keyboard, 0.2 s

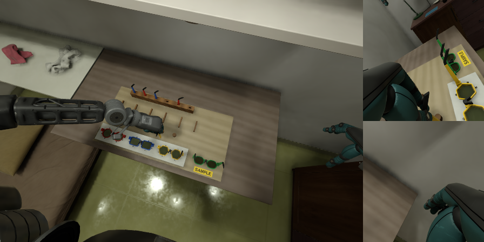R 477 481 99, 0 100 0, 30 0 96, 96, tips 15 -12 123, 21 106 124, 4 106 125, -13 107 122. L -110 663 203, 10 99 1, -99 10 4, 0, tips 15 -40 124, 16 -56 125, 6 -44 65, -11 -42 57. Base. Head 17 69. Camera 822, 0 93 36, 100 0 0

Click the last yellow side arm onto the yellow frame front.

L> a4 f2 s23 e8
